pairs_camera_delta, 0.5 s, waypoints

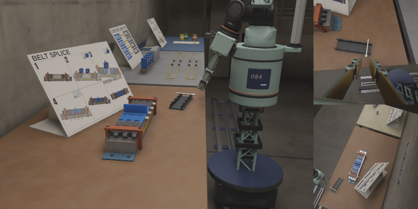R 211 -94 1360, -37 83 42, 33 -30 89, 32. Base. Camera 433, 0 -95 -32

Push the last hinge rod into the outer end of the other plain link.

position x=-20 y=+42 z=+22 rotation rx=-0.2 ry=+0.6 rz=+0.0 | base forward=+0 left=+0 turn_left=+0.0
